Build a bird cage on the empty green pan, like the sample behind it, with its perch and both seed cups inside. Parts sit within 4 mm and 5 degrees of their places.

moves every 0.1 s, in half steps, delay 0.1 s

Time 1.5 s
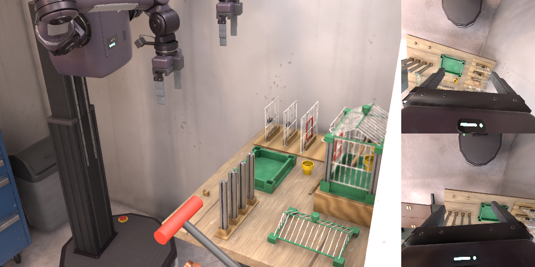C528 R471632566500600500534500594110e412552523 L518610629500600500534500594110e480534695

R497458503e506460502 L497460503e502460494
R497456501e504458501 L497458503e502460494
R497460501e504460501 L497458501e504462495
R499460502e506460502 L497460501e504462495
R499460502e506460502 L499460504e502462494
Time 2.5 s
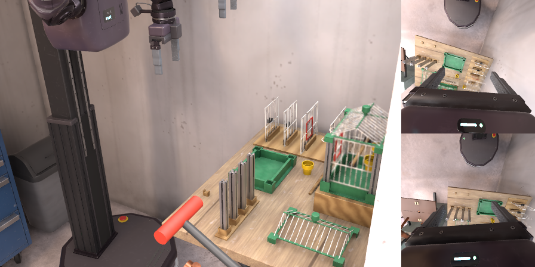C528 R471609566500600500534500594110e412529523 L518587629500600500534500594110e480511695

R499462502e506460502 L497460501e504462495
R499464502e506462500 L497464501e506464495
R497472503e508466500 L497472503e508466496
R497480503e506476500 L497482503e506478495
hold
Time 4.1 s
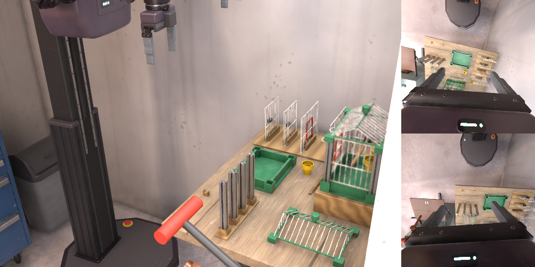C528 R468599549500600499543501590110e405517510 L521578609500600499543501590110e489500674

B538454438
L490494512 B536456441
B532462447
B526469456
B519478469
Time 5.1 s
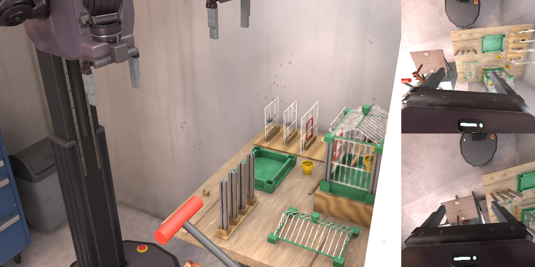C528 R447599492500600500567500575110e377517474 L515578534500600500567500575110e504499610

hold
hold
hold
hold
hold
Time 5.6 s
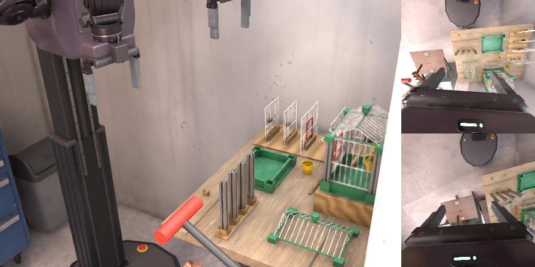C528 R447600491500600500567500574110e377517473 L514578532500600501567500574110e504500609

hold
L502518507500508500460
L505544504500516500460
L511574505500530500460
L515598511500546500500e529534494
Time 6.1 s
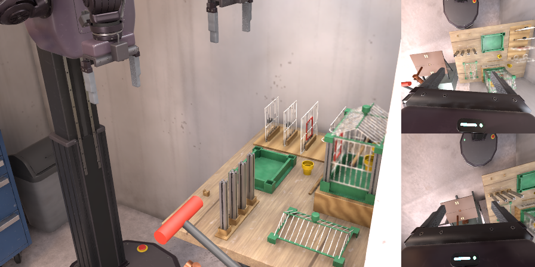C528 R447599492500600500567500575110e377517473 L515582534500600500571500570110e506501609

R499500502 L518614516498556499500e538548493
L520620517498560499500e549568492
L520622517498560499500e549580490
L520622517500558500500e542584486
L518622516500556500500e536586486
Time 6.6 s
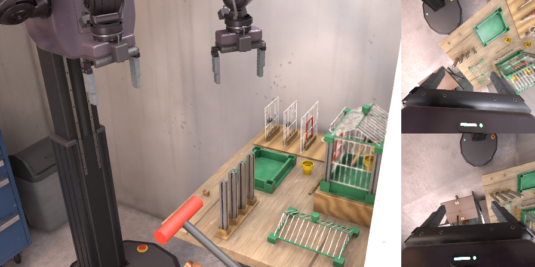C528 R447599492500600500567500575110e377517473 L521614537500600500597500526109e517517607

L517622514498554499460e531590489
L519622514498556499460e526592491
L521620515498560499500e514580481
L520614517500558500500e506572479
L515600513498550499500e503570484
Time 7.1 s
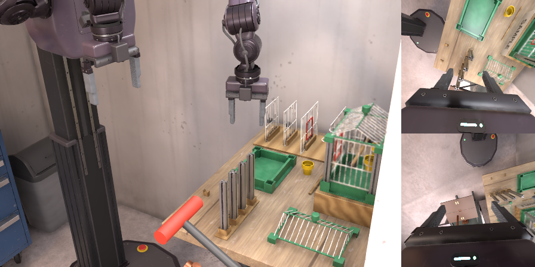C528 R447599492500600500567500575110e377517473 L526649540499600500596501471068e525540605

L508576509498532499500
L505548506499516497500
L501522503
L497504501500500500500
hold
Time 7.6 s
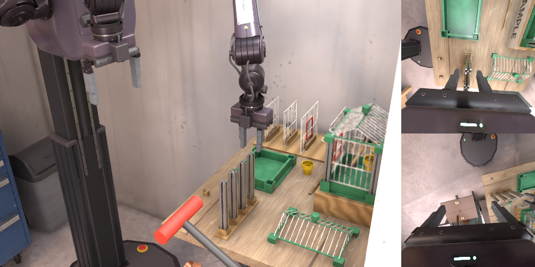C528 R447599492500600500567500575110e376518474 L529667542500600500585500447040e525552602

hold
hold
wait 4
L497498503
hold
hold
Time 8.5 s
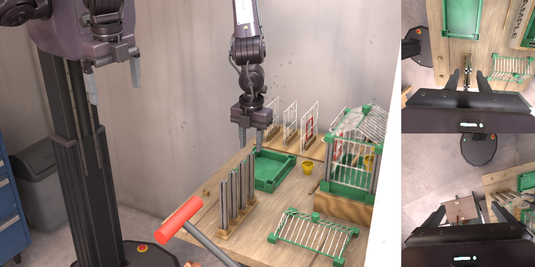C528 R447599492500600500567500575110e376518474 L529667542500600500585500447040e525552602

hold
L497508501500502500500
L496518499
L496530499501502498500
L497538501
L499542502e495546496
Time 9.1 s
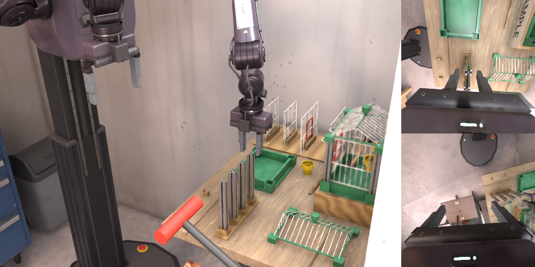C528 R447599492500600500567500575110e376518474 L528671542500600500584500446040e524554600

L499542502498500499460e495548496
L499534504e494534494
L497520503
L497508501
hold
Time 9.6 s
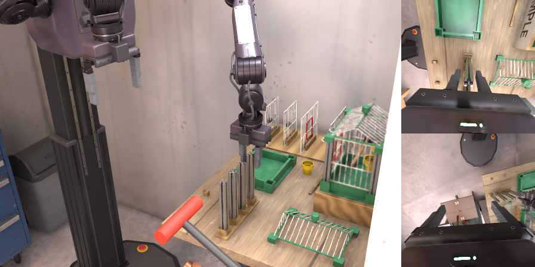C528 R447599492500600500567500575110e377517473 L528681542500600500584500446029e523563599

hold
hold
hold
L499476502
L501452504
L508434515
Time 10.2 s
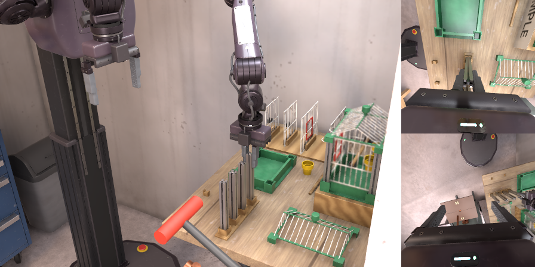C528 R447600492500600500567500575110e377517473 L528680542500600500584500446018e524562600

L519430533
L544454562
Re506502500 L566482591e513478567
L576496605e512494577
L578494606e506504581
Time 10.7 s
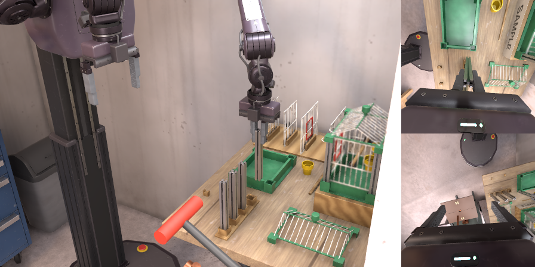C528 R447599492500600500567500575110e376517473 L538667555500600500584500446018e528553615

L578498608502498501500e500510573
Re506500500 L575500605e495512563
L567500594
L559502581
L548510567
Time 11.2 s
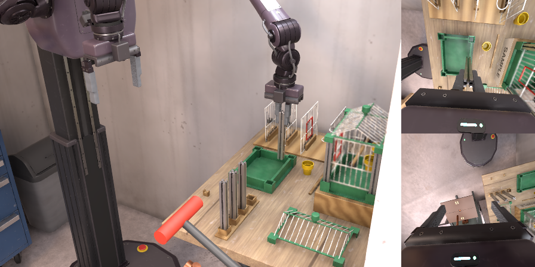C528 R448599492500600500567500575110e377517473 L559667583499600500585501447018e527554636

L539510552
L523512534e499520504
L512512521
L503508511
L497500501
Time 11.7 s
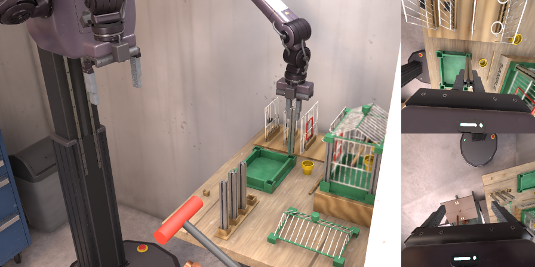C528 R448599492500600500567500575110e377517473 L569671596500600500585501447018e526558640

hold
hold
hold
hold
hold
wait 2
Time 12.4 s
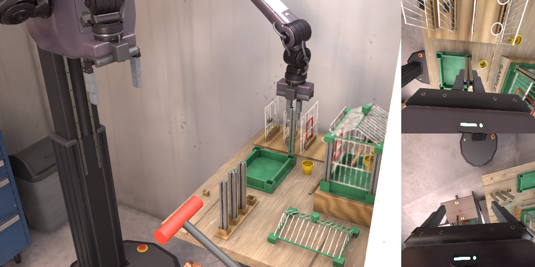C528 R448599492500600500567500575110e377517473 L569671596500600500585500447018e526558640

L496496499
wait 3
L498500499498498499500
L499504497
L498512499
L496518499
L496524499
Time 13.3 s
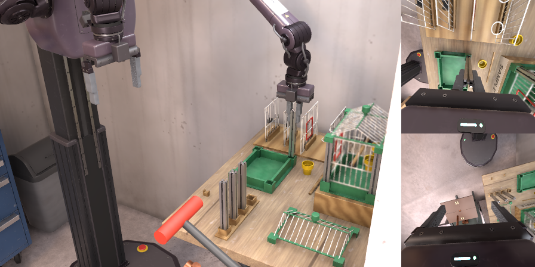C528 R448599492500600500567500575110e377517473 L570673596500600500585500447018e526559639

L498528499
L498526499500500500500
L498522499
L496514499
L496506499
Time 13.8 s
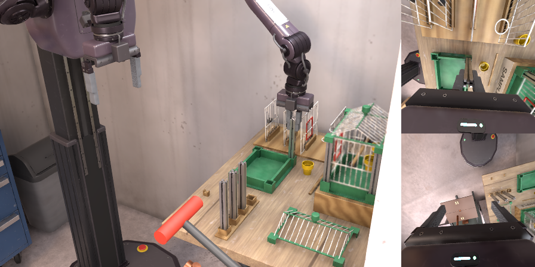C528 R448599492500600500567500575110e377517473 L570681596499600500585500447018e526563636

hold
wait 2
L497498501500500500516
L497496501
hold
hold
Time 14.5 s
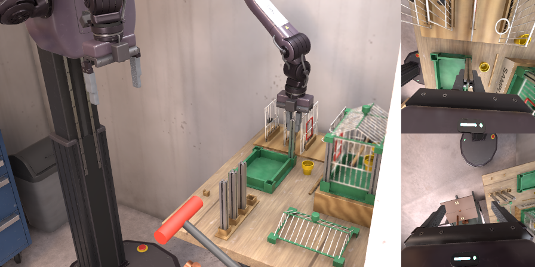C528 R448599492500600500567500575110e377517473 L570681596500600500585501447018e526564635

hold
hold
hold
hold
hold
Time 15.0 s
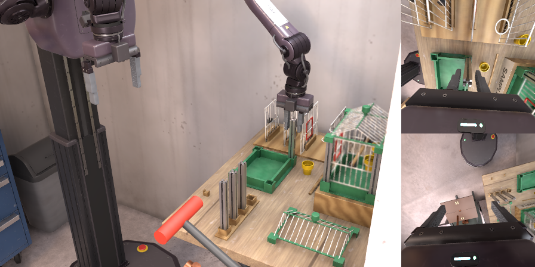C528 R448599492500600500567500575110e377517473 L570681596500600500585500447034e526564635

hold
hold
L496474501
L494450498500500500506
L491432489
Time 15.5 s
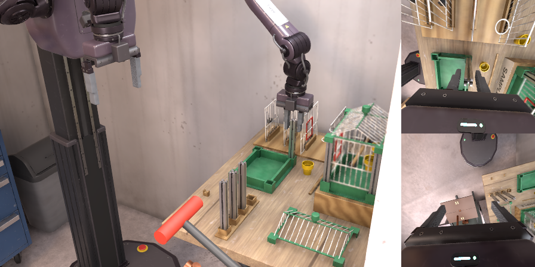C528 R448599492500600500567500575110e377517473 L569679596500600500585501447034e526563636

L480428477
L456454447e504480489
L432486414500500500500e508496461
L420500398e509504442
L418500393e509510431
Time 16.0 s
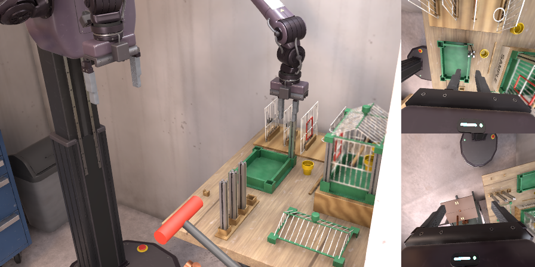C528 R447599492500600500567500575110e377517473 L561666584500600500585500447034e527556637

L417494395e506510426
L419488397e500504425
L419488397
L420494400
L426498406
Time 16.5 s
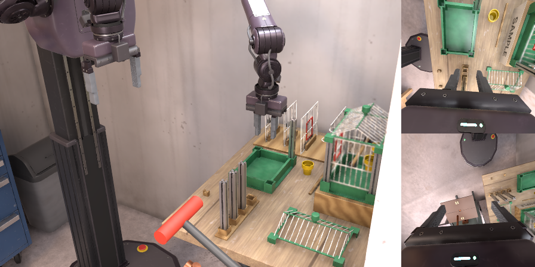C528 R448599492500600500567500575110e377517473 L539665555500600500585500447040e528558618

L438496416
L452498433e481506431
L461502448
L473508466
L483512482
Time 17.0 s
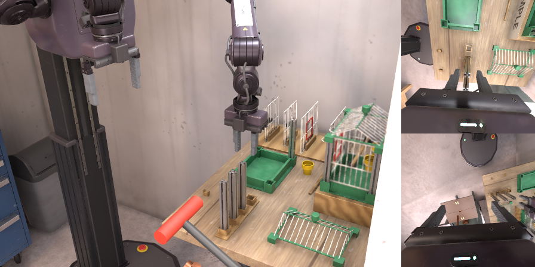C528 R447600491500600500567500574110e377517473 L523665533500600500585500447040e523561599

L494508494
hold
hold
hold
hold
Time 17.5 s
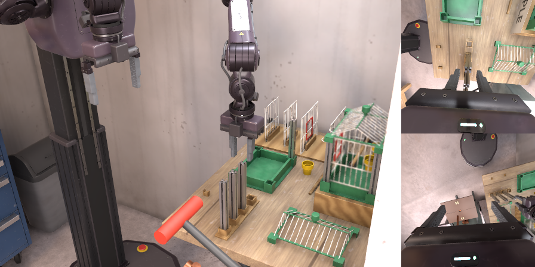C528 R447599492500600500567500575110e377517473 L521667530500600500585500447040e522563596

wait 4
L501500504
hold
hold
hold
L499508504499502497500
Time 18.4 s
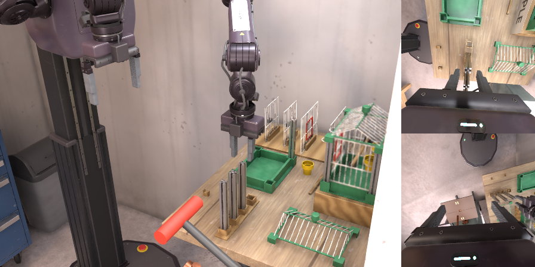C528 R447599492500600500567500575110e377517473 L522667530500600500585500447040e522563596

L500518506499504497500
L500528506
L499536502
L497542501
L499542502500500500460
